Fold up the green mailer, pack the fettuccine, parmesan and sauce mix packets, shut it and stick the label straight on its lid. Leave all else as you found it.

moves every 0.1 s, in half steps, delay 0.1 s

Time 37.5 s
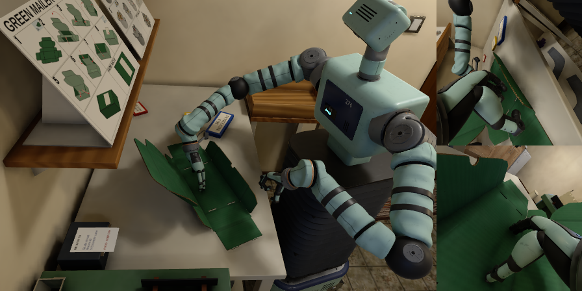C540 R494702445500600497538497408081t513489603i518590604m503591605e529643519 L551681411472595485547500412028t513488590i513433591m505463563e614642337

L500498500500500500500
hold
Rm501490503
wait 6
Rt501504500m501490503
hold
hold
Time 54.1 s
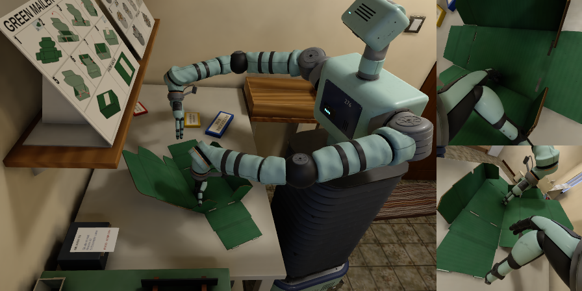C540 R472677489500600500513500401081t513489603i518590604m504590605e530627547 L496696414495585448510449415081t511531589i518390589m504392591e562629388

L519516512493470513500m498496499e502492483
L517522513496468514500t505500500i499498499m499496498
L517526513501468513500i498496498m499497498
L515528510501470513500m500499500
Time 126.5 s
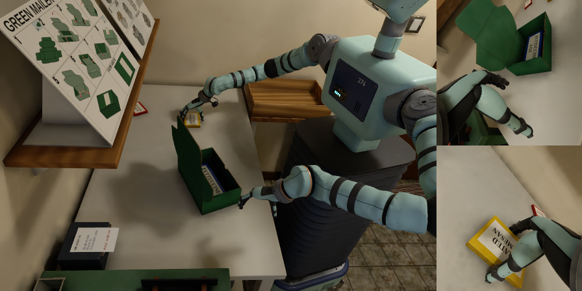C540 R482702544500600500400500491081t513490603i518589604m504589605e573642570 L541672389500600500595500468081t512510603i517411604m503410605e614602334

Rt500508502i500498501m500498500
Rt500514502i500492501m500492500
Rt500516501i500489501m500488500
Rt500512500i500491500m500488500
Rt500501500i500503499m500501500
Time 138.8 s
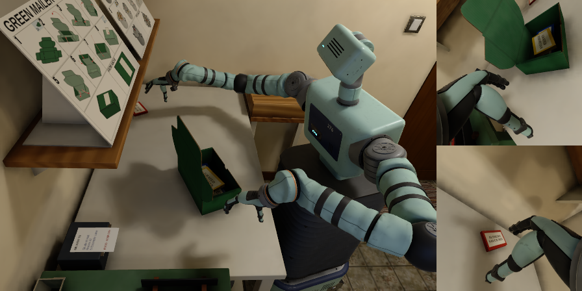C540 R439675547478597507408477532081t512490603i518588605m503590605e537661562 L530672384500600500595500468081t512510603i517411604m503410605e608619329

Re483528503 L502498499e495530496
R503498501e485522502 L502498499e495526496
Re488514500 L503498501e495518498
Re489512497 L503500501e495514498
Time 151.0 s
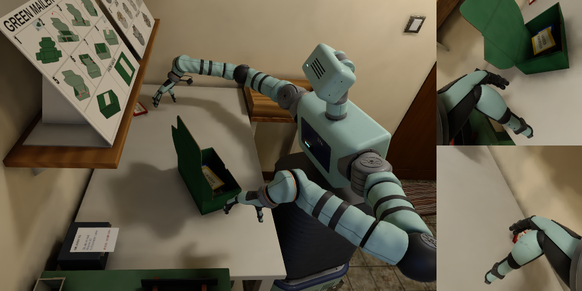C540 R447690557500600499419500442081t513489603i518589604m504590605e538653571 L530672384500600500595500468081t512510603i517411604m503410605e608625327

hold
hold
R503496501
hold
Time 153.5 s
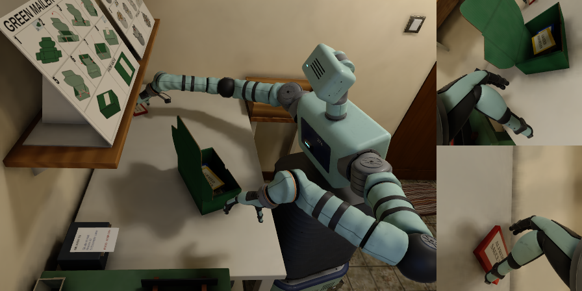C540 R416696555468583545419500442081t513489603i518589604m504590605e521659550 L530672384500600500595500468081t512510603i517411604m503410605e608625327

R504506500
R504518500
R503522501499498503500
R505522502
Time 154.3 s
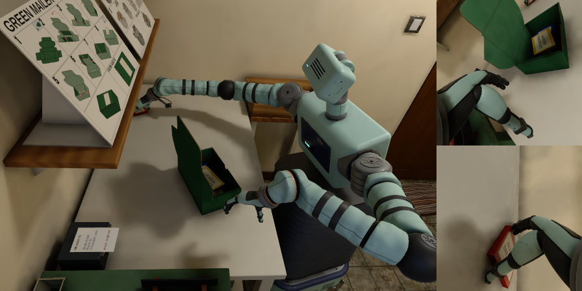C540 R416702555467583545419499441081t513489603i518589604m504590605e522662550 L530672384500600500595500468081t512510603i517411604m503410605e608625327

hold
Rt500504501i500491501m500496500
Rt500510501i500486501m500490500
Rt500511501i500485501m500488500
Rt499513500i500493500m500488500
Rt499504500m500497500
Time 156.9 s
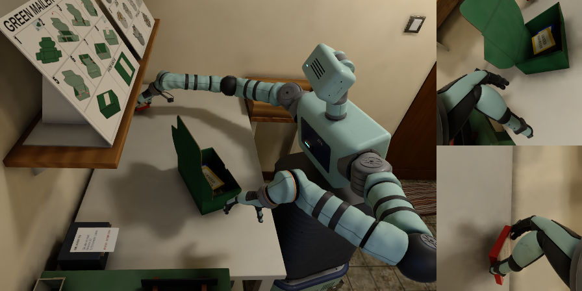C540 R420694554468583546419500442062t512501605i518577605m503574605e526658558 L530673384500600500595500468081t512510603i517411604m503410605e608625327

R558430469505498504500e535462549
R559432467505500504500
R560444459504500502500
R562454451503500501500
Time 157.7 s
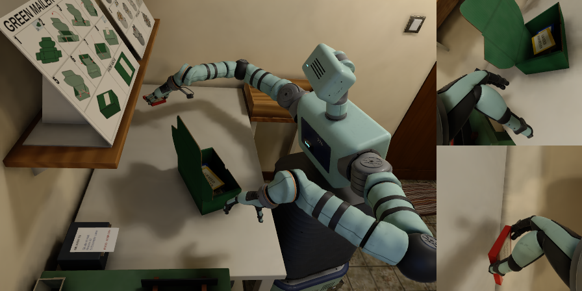C540 R445674534463578550419500441062t513501605i518577605m503574605e538645571 L530672384500600500595500468081t512510603i517411604m503410605e608625327

R566494430
R566494430
R566496430502500499500
R566496430
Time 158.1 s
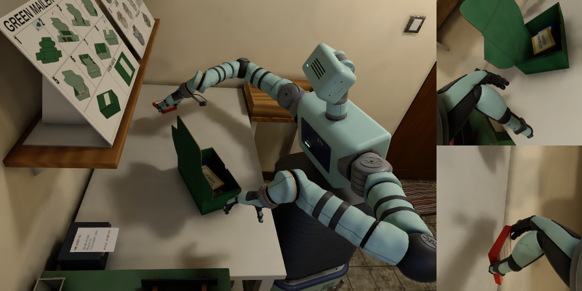C540 R458674520462578550419499441062t513501605i518577605m503574605e537644571 L530672384500600500595500468081t512510603i517411604m503410605e608625327

R566494430
R568494429
R566494430500500500500
R565494429
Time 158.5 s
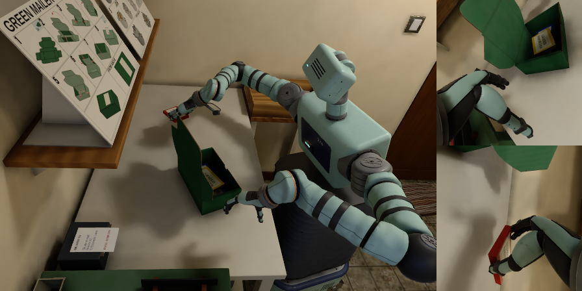C540 R473673503462577551419500441062t513501605i518577605m503574605e530648564 L530672384500600500595500468081t512510603i517411604m503410605e608625327

R563496428
R558496428502500499500
R553496427
R549496424
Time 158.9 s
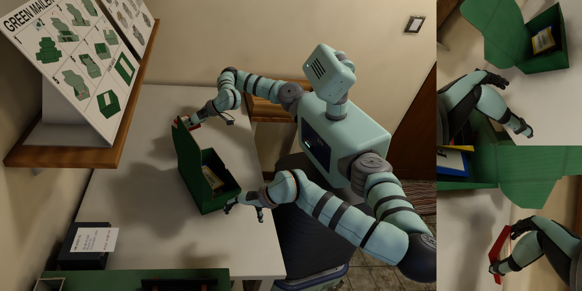C540 R486673487462577552419500441062t513501605i518577605m503574605e519649550 L530672384500600500595500468081t512510603i517411604m503410605e608625327

R543496423500498500500
R539496423e465458414
R537496424499498498500e473438416
R537496424t502523499i498481499m501499501e480438412
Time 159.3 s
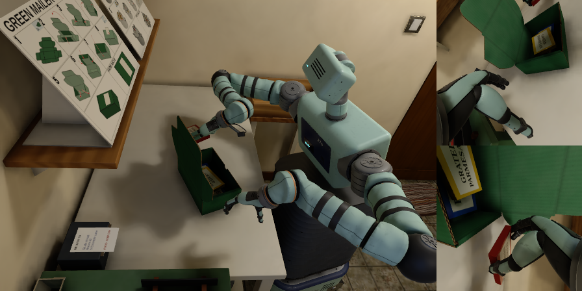C540 R494673470461576552420500440062t513501605i518577605m503574605e511639531 L530672384500600500595500468081t512510603i517411604m503410605e608625327

R536496422e486448411
R536496422497498499500
R536496422e499472413
R536498425496498498500e508470413
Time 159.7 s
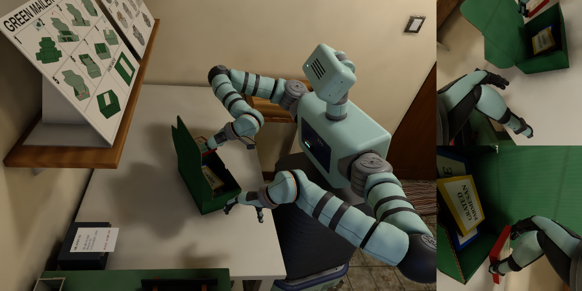C540 R501673455461577551420500440062t513501605i518577605m503574605e510630515 L530672384500600500595500468081t512510603i517411604m503410605e608625327

R536498425e511480418
R534496430497496499500e512496424
R522496458e506506458
hold
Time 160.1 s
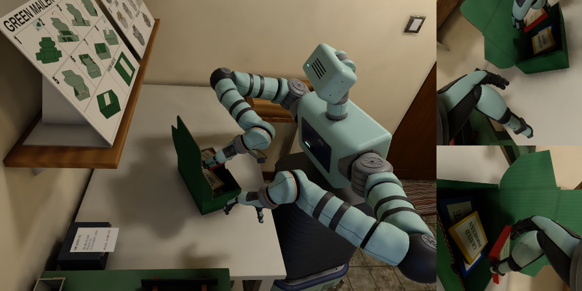C540 R508673436461577550421500438062t514501605i518577605m503574605e512624495 L530673383500600500595500468081t512510603i517411604m503410605e608625327

hold
hold
hold
hold
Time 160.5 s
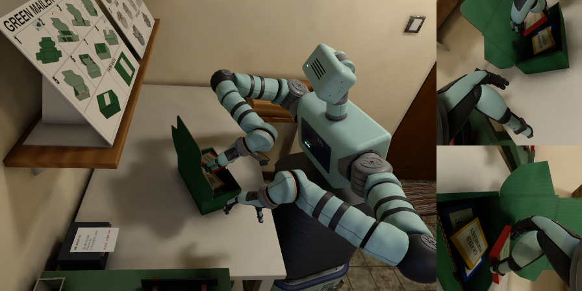C540 R509673436461578549421500438062t514501605i518577605m503574605e512624495 L530672384500600500595500468081t512510603i517411604m503410605e608625327

R499534498500502500500
R496566498
R496566498e492564491
R497552499500500500500e495558496
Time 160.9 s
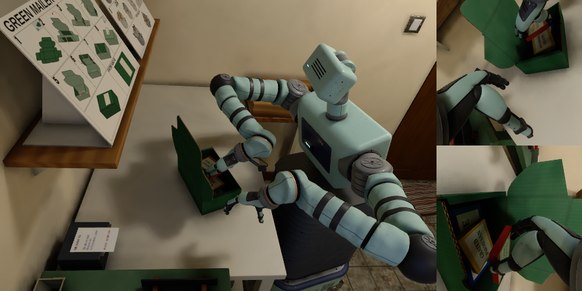C540 R508682435462578550421500439062t514501605i518577605m503574605e511633493 L530672384500600500595500468081t512510603i517411604m503410605e608625327

R501536502
R504522502
R504518502
R502516503
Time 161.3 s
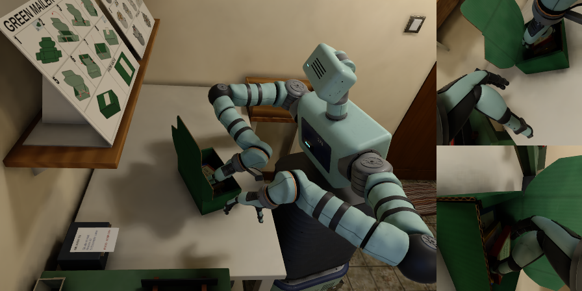C540 R508690435462578550421500439062t514501605i518577605m503574605e511639492 L530672384500600500595500468081t512510603i517411604m503410605e608625327

hold
hold
R501504502t501526499i498479499m502497501 L502502496507514508500t500503498i500496498m500496498
R501506502t502528498i498478499 L504506491512526514500t500510495i500490495m500491495
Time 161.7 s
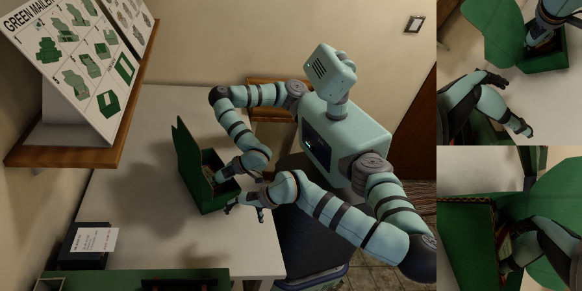C540 R508692435461577550421500439062t514501605i518577605m503574605e511640492 L530673384499600500594501466081t512510603i517411604m503410605e610626327

R502508503t502529498 L503508489514530517500t503515492i500486491m500487491
R500510504i499478498m503496500 L501508490517530518500t500516490i500486490m500487490
L498510488516530516500t503513490i500487490m500489492
Rt501529498 L489510485514528517500m500492494
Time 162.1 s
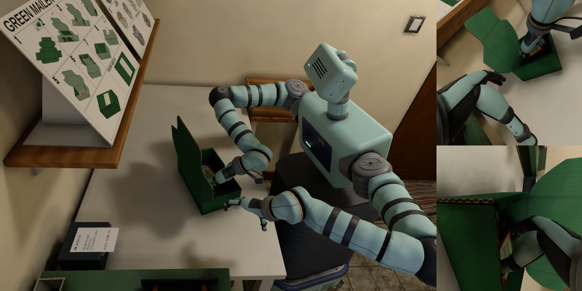C540 R508692435460577549421498439062t513501605i517577605m502574604e511640492 L530675381488598514583517447081t513526595i517396594m503396596e617628326

L463510480513522515500t500503496m500495496
R500508504 L437510478513514511500t498501498
L421508490510506506500
L416506506505502502500t498500499
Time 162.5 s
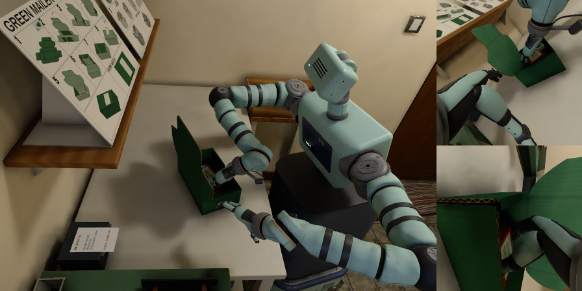C540 R508693435460577549421498439062t513501605i516576605m502574604e511640492 L520677377482595527572531439081t514531589i517390590m503389591e609636325

L431504532504508502500t499500500
L453502554504516507500e435528516
R500508504 L476500555502516508500
L497500543501512506500
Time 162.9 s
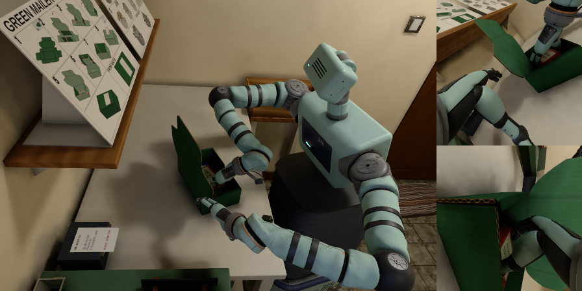C540 R508693435460577549421498439062t513501605i516576605m502574604e511640492 L507679385482593532566535434081t512531589i517390590m503389591e596642328

L518500527500506509500
Rt500529498m504497502 L531500515496502514500
Rt501530498i501479499m502496501 L539504520493500520500
L539508528491500526500
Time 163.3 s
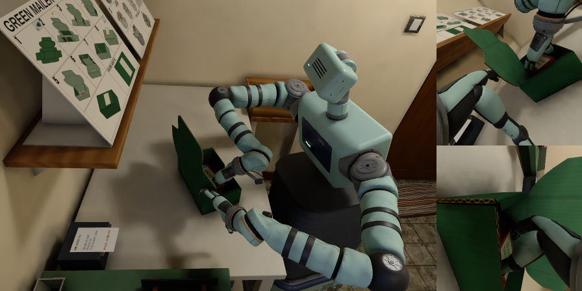C540 R508693435460577549421498439062t513501605i516576605m502574604e511640492 L510679390477592532561539431081t512531589i517390590m503389591e598643328

L532508540490500524500i501500500
L521504550489502522500
L503498558489502518500i504500500
L487494558490504515500i505498499e456496511
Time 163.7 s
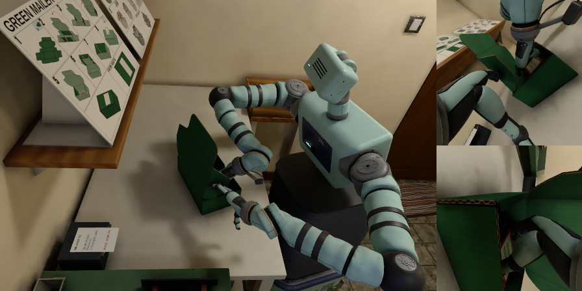C540 R508693434460577549421498439062t513501605i517576605m501574604e511640492 L517681398459588525553545429081t512531589i513392591m503389591e601638327

L470490549487502514500i505497498e449514515
L459488537486500512500i502499499e451522514
L451488523487500510500i500499500m501497499
L450494512490498506500m501496499
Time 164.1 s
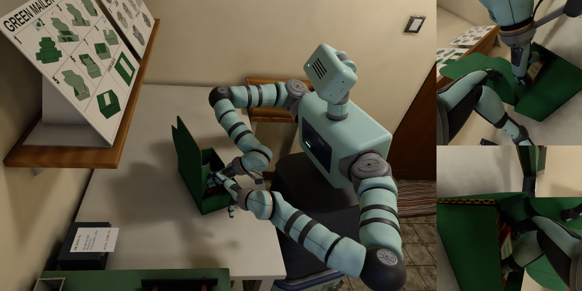C540 R508693435460577549421498439062t513501605i517576605m501574604e511640492 L510679407451585518548544424081t512531589i519390589m504391591e591642330

L452496504493498504500
L461500499495498503500i499501500m499497499
hold
L501498502
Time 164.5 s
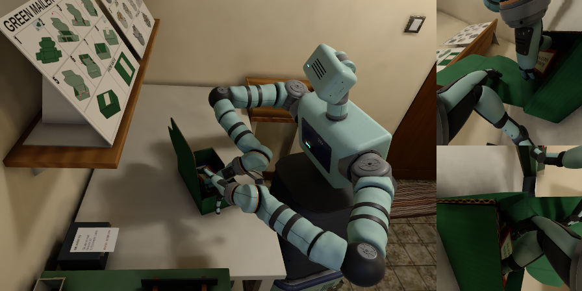C540 R508693435460577549421498439062t513501605i517576605m501574604e511640492 L500679408448584514547542422081t512531589i518390590m505388590e585642333

L526496501502500499500m497500500
L550496499505500497500
L560500492510500494500m498502500
L558506481513502490500
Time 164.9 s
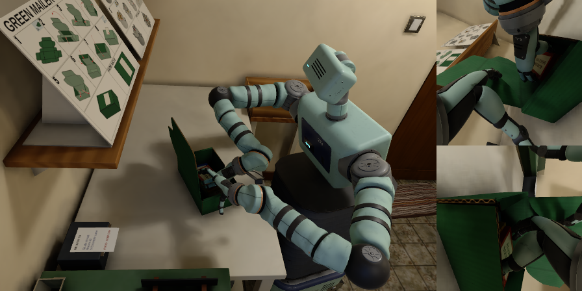C540 R508693435460577549421498439062t513501605i517577605m501574604e511640492 L508679407449584516548543423081t512531589i517390589m503388590e593642329

L549510468512502489500
L537508460510502490500
L521504472506500494500
Lm501500500
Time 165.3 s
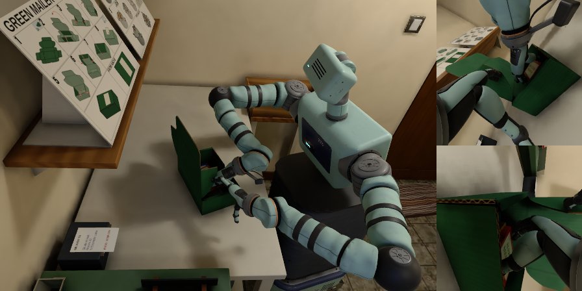C540 R508693435460577549421498439062t513501605i517577605m501574604e511640492 L517681399455586523550546426081t512531589i517390589m502389590e602634327

hold
hold
hold
hold
L498498505
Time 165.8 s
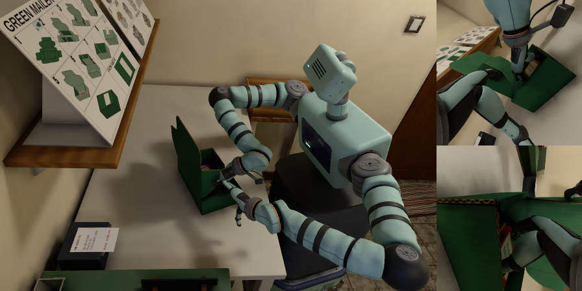C540 R508693435460577549421498439062t513501605i517577605m501574604e511640492 L518681399455586524550546427081t512531589i517390589m503389590e603634327

hold
hold
hold
Rt501515500i500489500m501498500 L509494504499496494500t500495504i500505504m500506505
R500506504t500499500i500499500m500499500 L516490505499492489500t500490508i500511509m500511509e504484502
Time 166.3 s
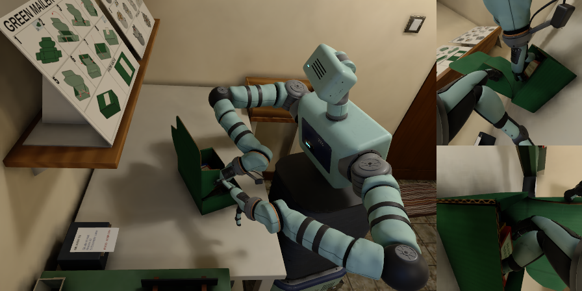C540 R508693435460577549421498439062t513501605i517577605m501574604e511640492 L518681399456586523551546427081t512531589i517390590m503389590e603634327

R500504504501500497500i500501500m500501500 L518490504499490489500t500489508i500511509m500511509
R502502503t500499500i500502500m500502500 L520490503499490489500t500492506i501511508m500512508
R502500503t500499500i500502500m501504500 L520492503499492489500t500495503i500513507m500512507
R502498503502502499500t500498500i500502500m501504501 L518490504499492489500t500497502i500513506m500512505
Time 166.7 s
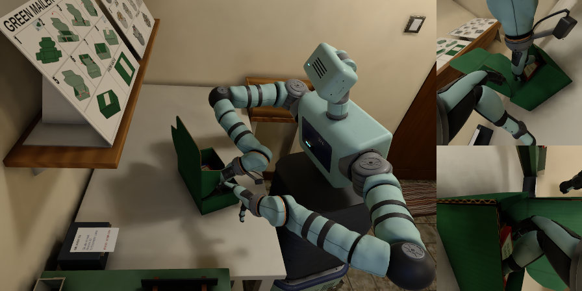C540 R508693434460577549421498439066t512498605i517579605m500575603e511640492 L522679399461590519559540430081t513520598i518403600m503403601e605631327

R501496502500502500500t500492499i501509499m501514501 L517490506499490489500t500496502i500512504m500512503
R501490502m502514501 L517492506499490489500t500494503i500509502m500511501
R501466506m503512501 L516492507499490489500t500492504i500507501m500512500
R500442512i500502500m502504501 L515492510500490491500t500491504i500506500m500505500
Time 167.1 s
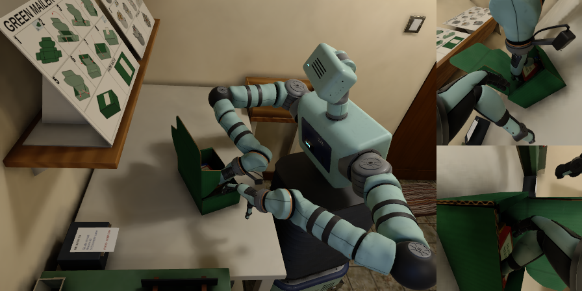C540 R507691435461577550420499439081t512491604i518588604m502588605e511637492 L526678399468593516567535435081t512514602i518418605m504418605e607630327

R497432515497498499500i500501500m501500500e496466525 L513492511500492491500t500489502i500505500m500505500
R496436521495496496500t500499500m500498500e491482542 L512494509499490489500t500489501i500504500
R491454533489492488500 L507494508499490489500t500490500
R488474544480490481500 L503492510498490492500t500496500
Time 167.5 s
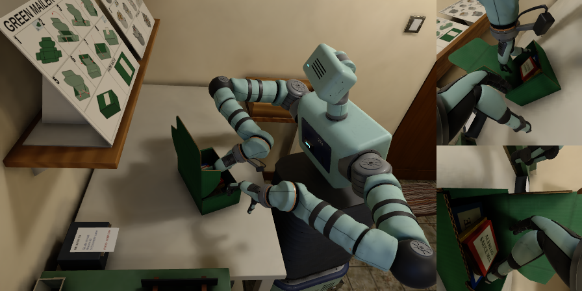C540 R506678438461580546422498437081t512490603i518589604m503590605e510632502 L528677401473596513575529440064t513501605i517424605m504424605e605629327

R488488548477488479500 L502494512500490491500m500501500
R488490548477486479500 L501494511500490491500t500495501i500505500m500503500
R489492545478486478500 L502494508500488491500t500498500i500501500m499500500
R489492545478486478500 L503494510500490491500t500496500i500502500m500501500
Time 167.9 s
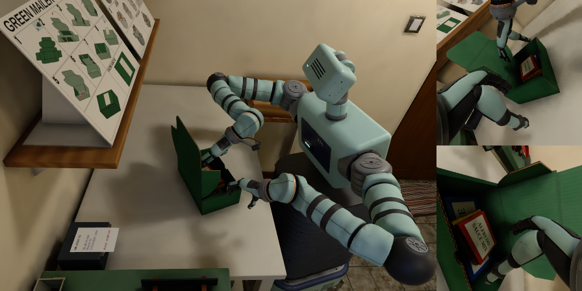C540 R504676447472592527429499430081t512489603i518589604m503590605e510642525 L529676402479597511581523446057t513496605i517427605m504426605e602628328

R489492545477486479500 L503494510499490489500t500501499i500498500m500499500
R485494547478486481500 L499496514497488490500
R475496553482480485500 L488498544495480487500
R466500558485472490500e549534591 L475498574495472482500e381486554
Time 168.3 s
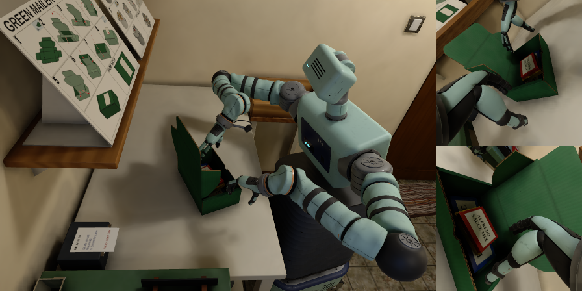C540 R501675457484598509437497422081t512489603i518589604m503590605e517648547 L529676405486599508587516454058t513496604i517426605m503426605e593627331

R459502562485468494500 L467498592492470482500
R459502562486468496500 L462500595493470483500
R461500561486470496500 L449500589496476489500
R463500560488470495500 L438504581497482495500
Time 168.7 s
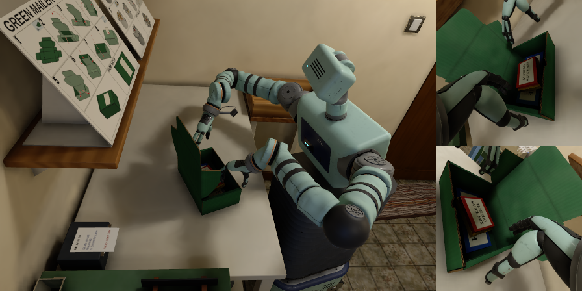C540 R492676470489599495457490410081t512489603i518589604m503590605e529652563 L521676425499600501597501474059t513497604i517425605m503426605e567622351

R462500558488468495500 L434512574499486498500
R459500558486468496500 L436522566500488500500
R459502558488468495500 L458544540
R461502557488468495500 L486560515502498503500
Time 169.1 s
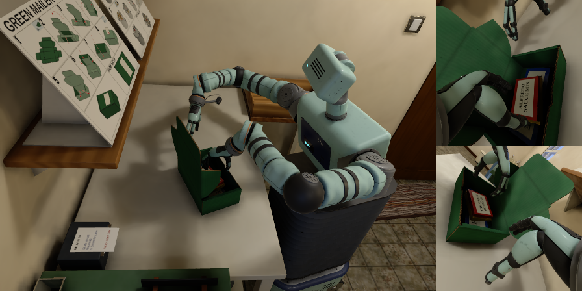C540 R483676483495598482479482404081t512489603i518589604m503590605e534655567 L507681440502600499599498484059t513497604i517425605m503426605e554625367

R463500556488468495500 L500550500
R460500550488470495500 L502530496
R446502531490476494500 L503518498
R431504504492484493500 L504518500
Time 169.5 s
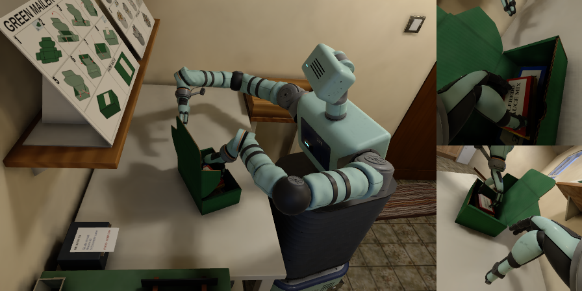C540 R474676495505596472500472404081t512489603i518589604m503590605e530659562 L506690441500600500599500485059t513497604i517425605m503426605e553631367

R423506470497494495500 L502518499
R429508448502504496500 Li501500500
R457502460 Lt501499501m501499501
R486498483
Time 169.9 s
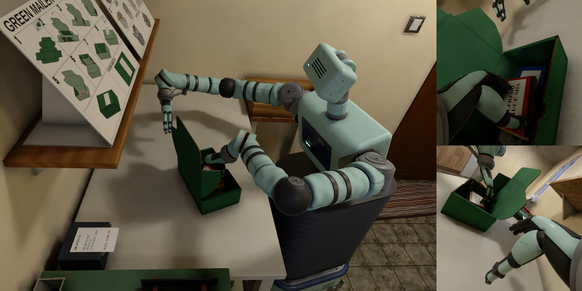C540 R459678489510594468501468405081t512489603i518589604m503590605e519659546 L506690441499600500599501485059t512497604i517426605m503426605e553631368

R500496496503502501500 L504518500
R501496497
Lt501498500
R502498492
